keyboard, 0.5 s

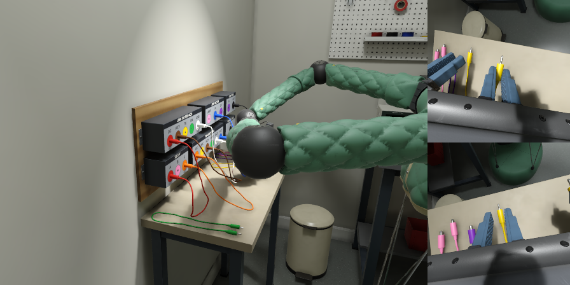R 261 488 1308, 54 81 -22, -38 0 -93, 21. L 221 475 1195, 42 84 35, -31 50 -81, 11. Base. Camera 1321, 0 30 95, 100 -1 0

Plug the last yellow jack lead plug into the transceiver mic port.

R> f24 q1 L> x11
